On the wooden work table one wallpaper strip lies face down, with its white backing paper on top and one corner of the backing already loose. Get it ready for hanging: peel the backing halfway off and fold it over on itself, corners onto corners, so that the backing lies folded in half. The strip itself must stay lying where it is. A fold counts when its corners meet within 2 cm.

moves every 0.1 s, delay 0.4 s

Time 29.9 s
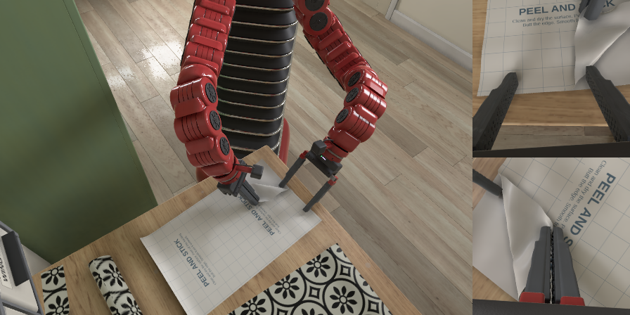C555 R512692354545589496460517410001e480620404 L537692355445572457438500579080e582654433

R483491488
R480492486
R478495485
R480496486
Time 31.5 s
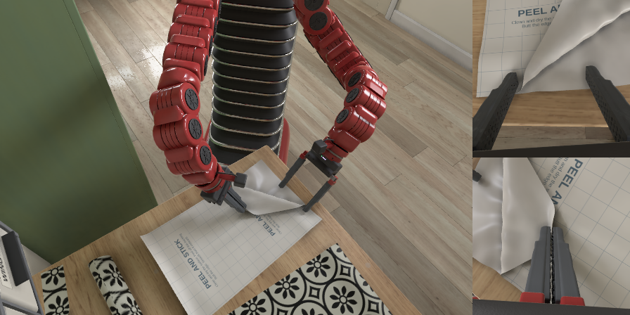C555 R504689347546589497460518410001e472613396 L537692355444570456438500578080e583654433

hold
hold
hold
hold
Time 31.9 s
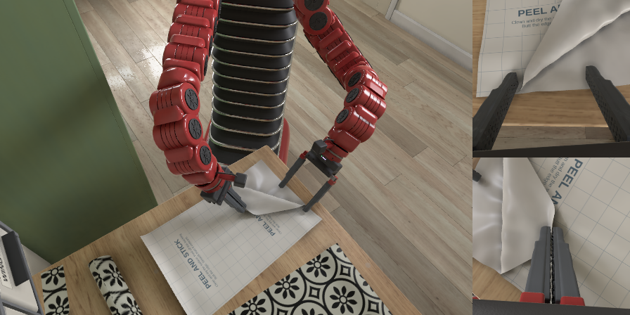C555 R504689347546589497460518410001e472613396 L537692355444570456438500578080e583654433

hold
hold
hold
hold
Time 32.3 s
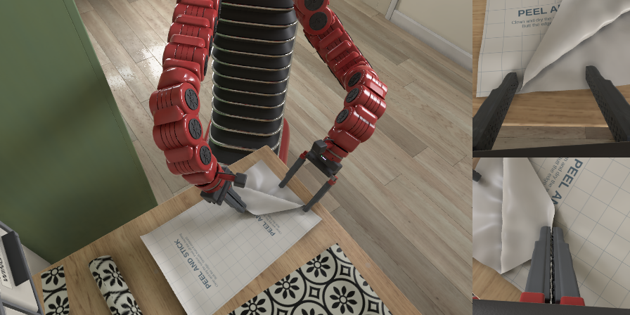C555 R504689347546589497460518410001e472613396 L537692355444570456438500578080e583654433

hold
hold
hold
hold
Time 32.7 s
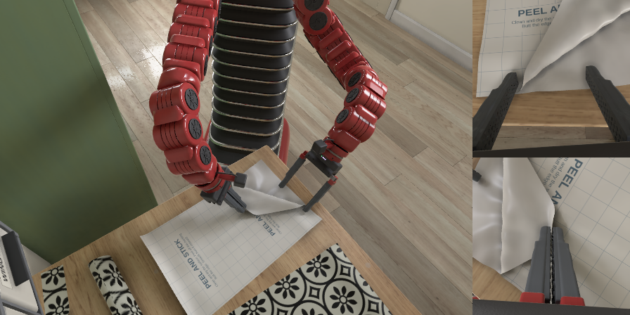C555 R504689347546589497460518410001e472613396 L537692355444570456438500578080e583654433

hold
hold
hold
hold
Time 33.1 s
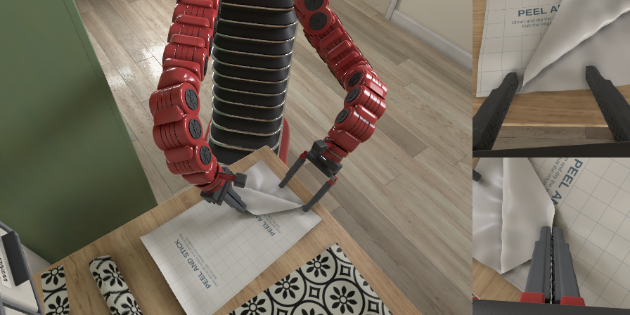C555 R504689347546589497460518410001e472613396 L537692355444570456438500578080e583654433

hold
hold
hold
hold
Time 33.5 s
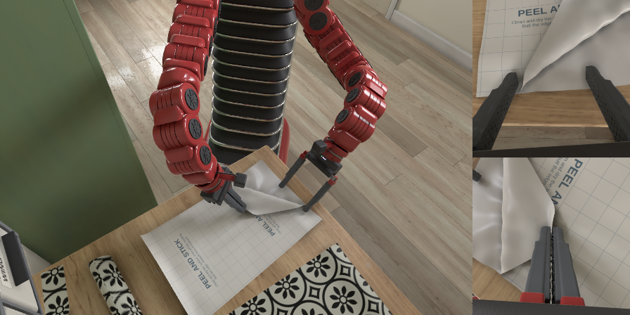C555 R504689347546589497460518410001e472613396 L537692355444570456438500578080e583654433

hold
hold
hold
hold
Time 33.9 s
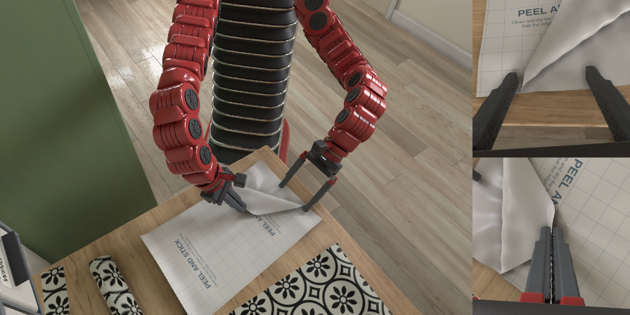C555 R504689347546589497460518410001e472613396 L537692355444570456438500578080e583654433

hold
hold
hold
hold
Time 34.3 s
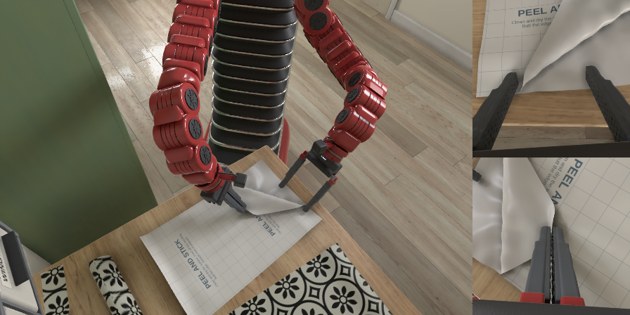C555 R504689347546589497460518410001e472613396 L537692355444570456438500578080e583654433

hold
hold
hold
hold
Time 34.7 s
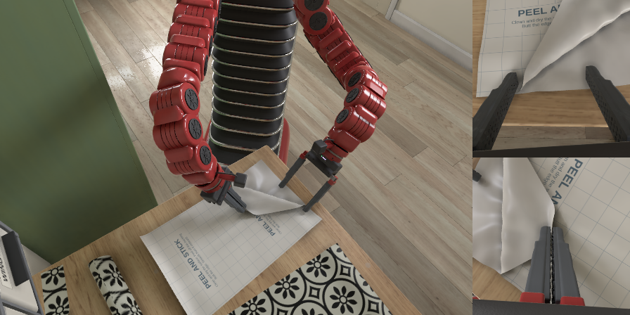C555 R504689347546589497460518410001e472613396 L537692355444570456438500578080e583654433

hold
hold
hold
hold
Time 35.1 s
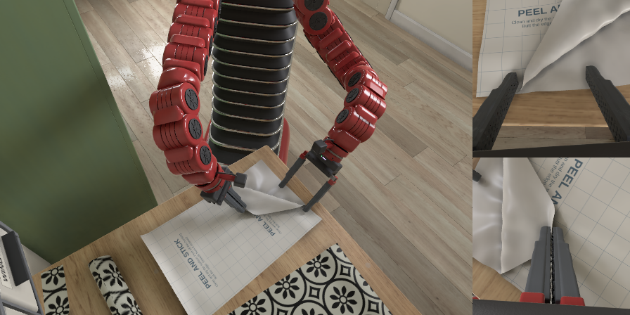C555 R504689347546589497460518410001e472613396 L537692355444570456438500578080e583654433

hold
hold
hold
hold
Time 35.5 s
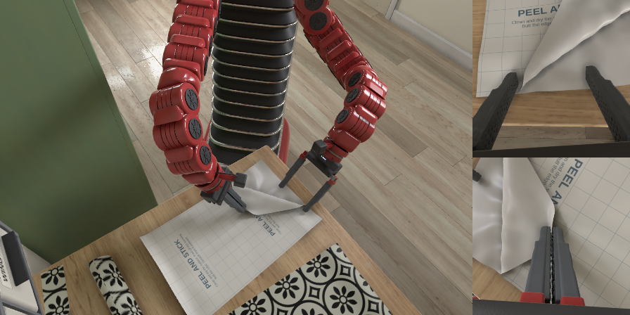C555 R504689347546589497460518410001e472613396 L537692355444570456438500578080e583654433

hold
hold
hold
hold
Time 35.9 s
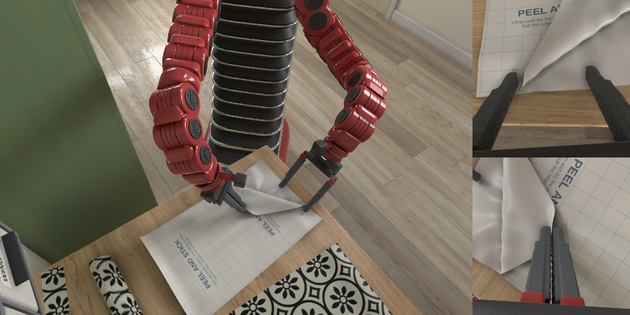C555 R504689347546589497460518410001e472613396 L537692355444570456438500578080e583654433

hold
hold
hold
hold
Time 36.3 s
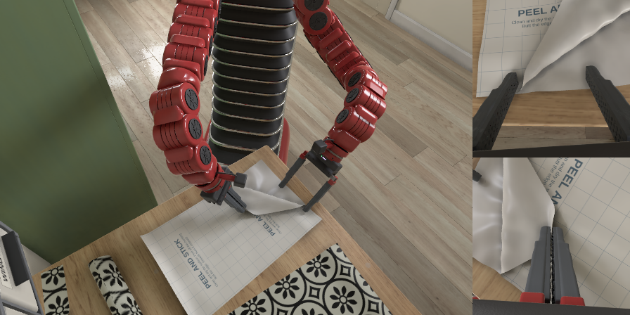C555 R504689347546589497460518410001e472613396 L537692355444570456438500578080e583654433

hold
hold
hold
hold
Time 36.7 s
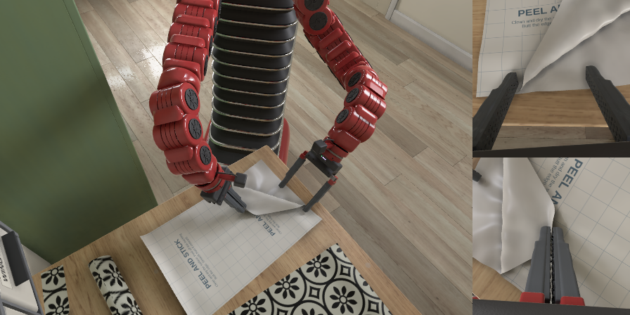C555 R504689347546589497460518410001e472613396 L537692355444570456438500578080e583654433

hold
hold
hold
hold
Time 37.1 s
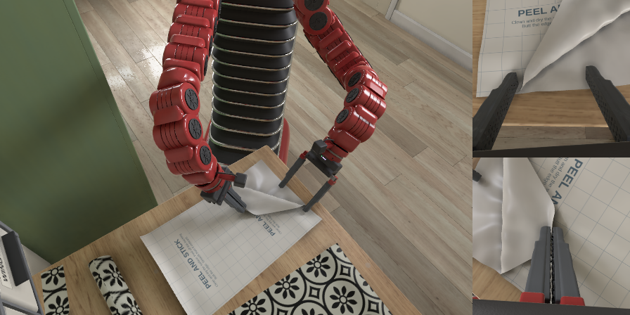C555 R504689347546589497460518410001e472613396 L537692355444570456438500578080e583654433

hold
hold
hold
hold
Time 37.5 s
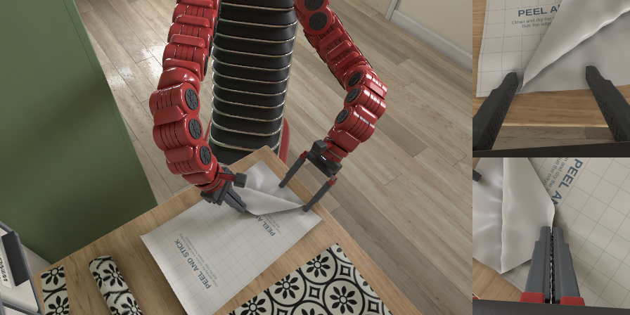C555 R504689347546589497460518410001e472613396 L537692355444570456438500578080e583654433

R500503500500503499500
R502506501499505498500
R505509502499507496500
R506510503498507496500e505514513 L501510501
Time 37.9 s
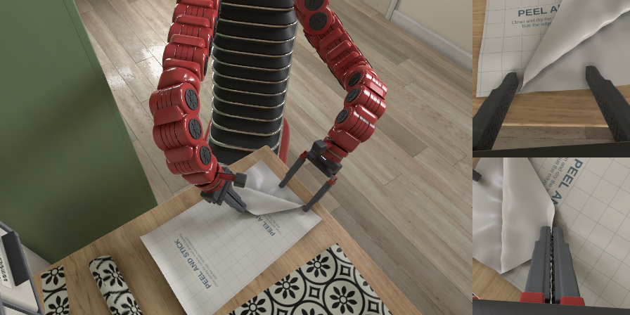C555 R504689347546589497460518410001e472613396 L537692355444570456438500578080e583654433

R505509502498507495500 L501504501
R502507501498507496500 L502496501
R501503500499505497500 L504487498502501498500
L506479492501503499500
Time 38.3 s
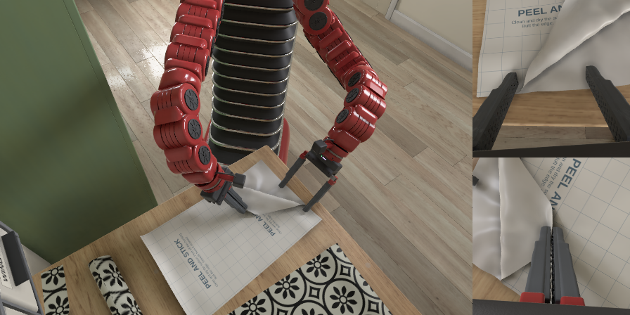C555 R505691347548587494456518412001e473614397 L537692355445570456438500578080e583654433

L508478482500505500500
L508486476500507500500
R501503501 L508497476500506500500
L507507483500505499500
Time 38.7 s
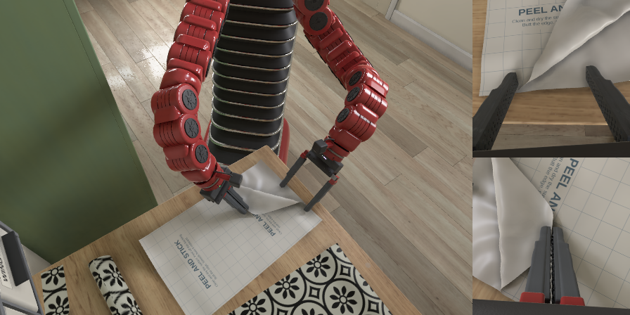C555 R505692347552585489451519415001e473617401 L538689355445572457439500579080e583652431

L505513492
L504514498
L502514500
L501514501
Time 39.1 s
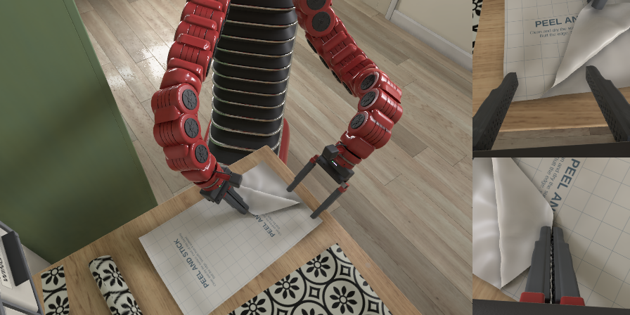C555 R505692347552585489451519415001e474617401 L540687348442572461444500583080e584649424

L500513501
R500502500 L500511501
R496497497 L500511501
R490492492
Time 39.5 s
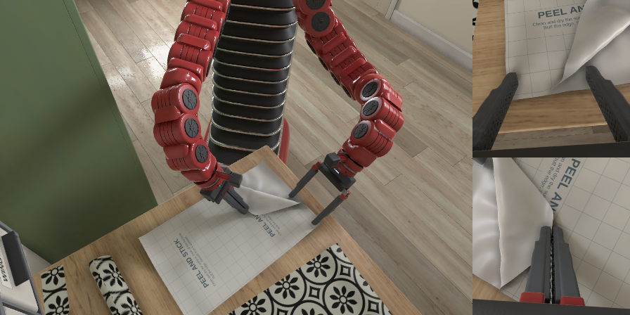C555 R505692347552585489451519415001e474617402 L542692347442572462445500584080e583650422

R484490487
R480490484
R484494487
hold
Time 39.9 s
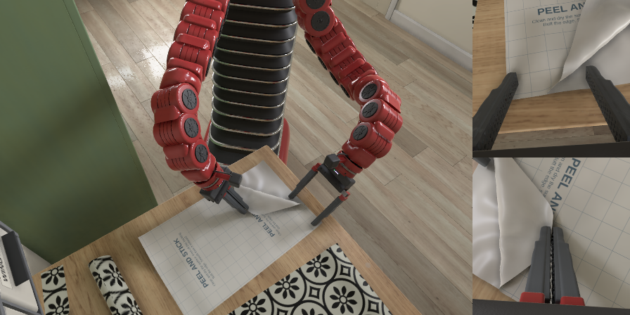C555 R505692347552585489451519415001e473617401 L542692347441571461445501584080e583651422

hold
L501511501
hold
hold
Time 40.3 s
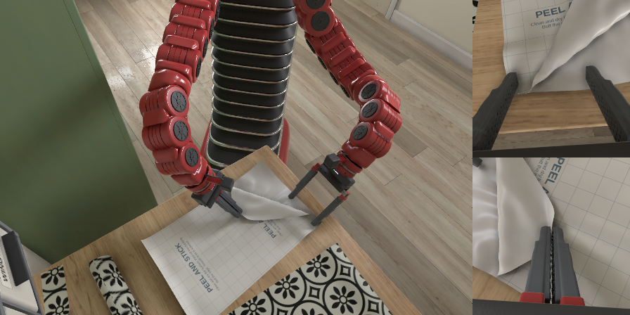C555 R501689343552585490451520415001e468615397 L542692346441570460445501583080e583651422

hold
hold
hold
hold
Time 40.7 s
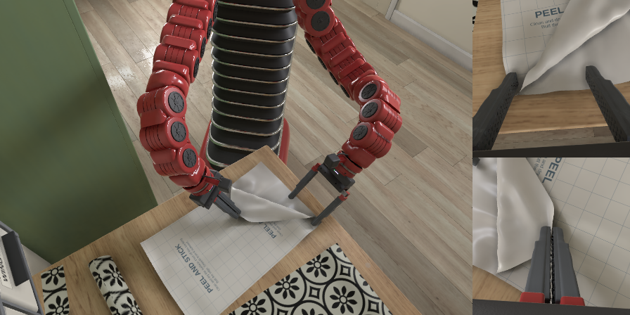C555 R500689343552585490451520415001e467614396 L541692346441570460445501583080e583651422

hold
hold
R500500500500500500500
R500500500
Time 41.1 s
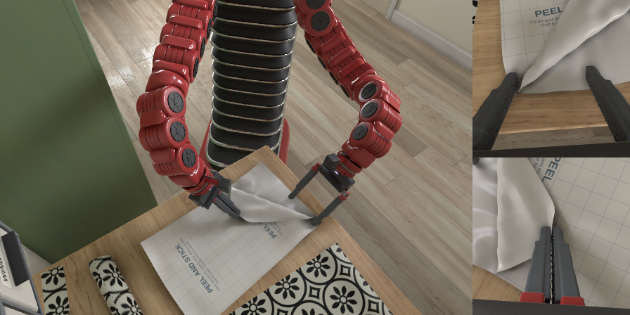C555 R500689343552585489451520415001e467614396 L541692346441570460445501583080e583651422

hold
hold
hold
R500500500 L500511501
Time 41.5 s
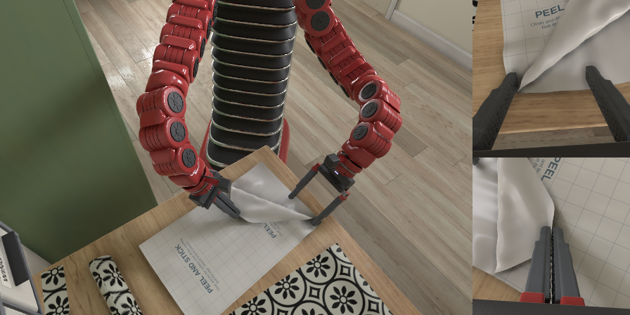C555 R500689343552585490451520415001e467614396 L542692346441570460445501583080e583651422

hold
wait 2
R499500499500500500540
R499500499500500500540
R499499499500500500540
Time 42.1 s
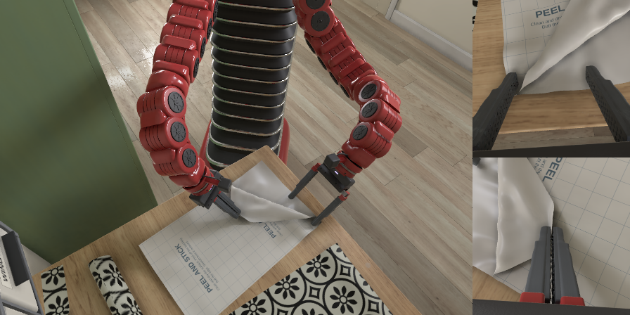C555 R500689343552585490451520415001e467614396 L541692346441570460445501583080e583651422

R500499500500500500537
hold
hold
R500500500
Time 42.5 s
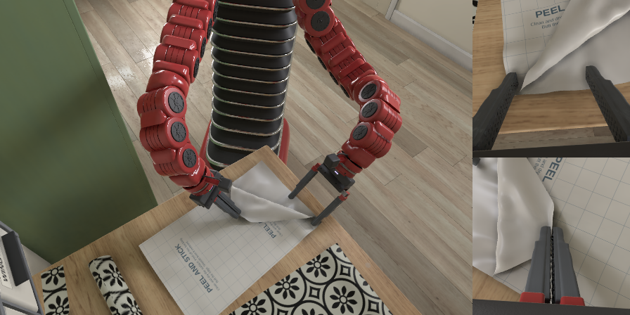C555 R500689343552585490451520415014e467614396 L541692346441571460445501583080e583651422

R497492498
R494481495
R498469495499500501500
R508461497e512476503
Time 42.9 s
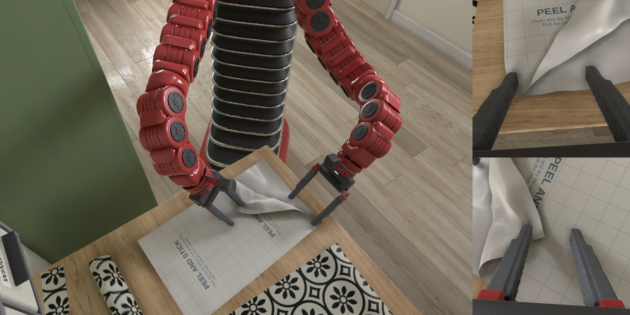C555 R500689343552585490451520415044e467614396 L541692346441571460445501583080e583651422

R523460502e524476506 L501511501
R535463505e530479508
R537471507501500500500
R532479507
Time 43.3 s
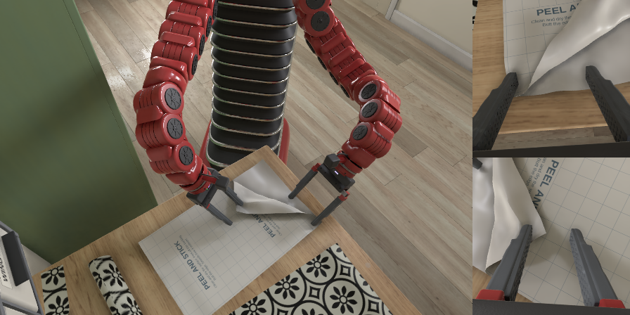C555 R499684342552585489451519415044e467611396 L541692346441571460445501583080e583651422

R521487505
R512493503 L500511501
hold
hold
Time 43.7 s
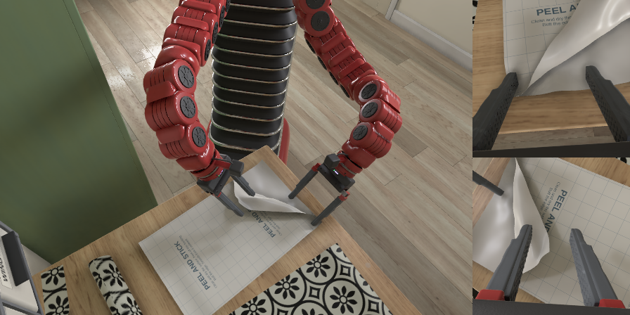C555 R509671343552585488451518415044e477602399 L542692346441570460445501583080e583651422

R500500500
hold
hold
R505503500
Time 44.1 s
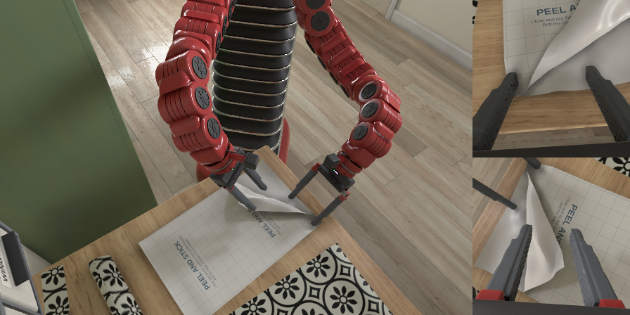C555 R513669344552585489451519415044e480601400 L542692346441570460445501583080e583651422

R512507499499499500500
R521513499498497500500 L501511501
R529518499497496500500
R533521498496496500500
R535523498496497500500
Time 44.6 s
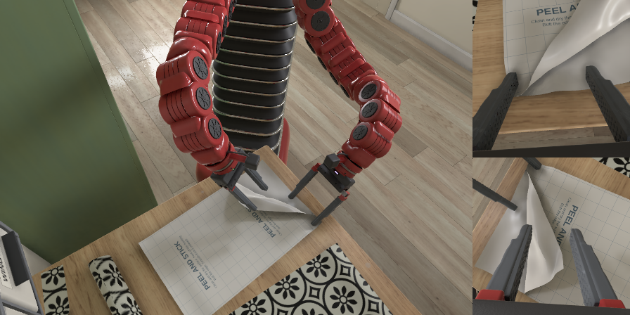C555 R514670343552585489451519415044e480601399 L541692346441571460445501583080e583651422

R536523498495497500500e520518501
R535524498495497500500e519520499
R528527501496497500500e514521501
R519529503e508522502
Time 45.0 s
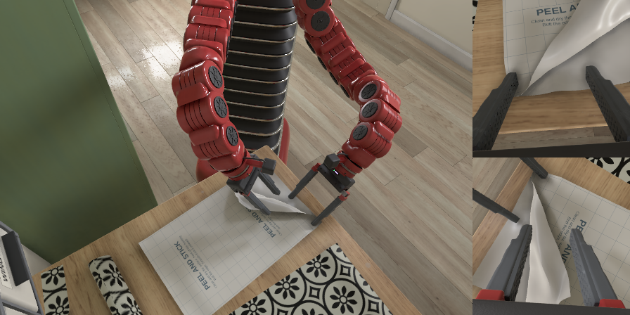C555 R524676343552585489455516412044e486605399 L542692346441570460445501583080e583651422

R510527504
R505523504
R503516503
hold
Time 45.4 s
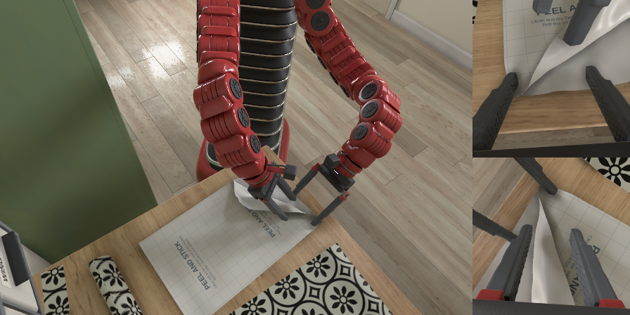C555 R534684343552584487458513410044e491611398 L542692346441570460445501583080e583651422

hold
R500501500
hold
hold
